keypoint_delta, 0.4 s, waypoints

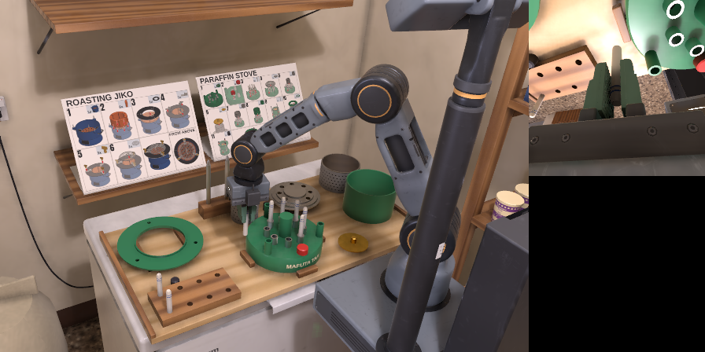R -6 755 1063, -1 100 -1, 93 1 36, 11. Base. Camera 925, 3 52 86, 100 -5 0

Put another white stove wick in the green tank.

R554496549505500501497500498 B500500500
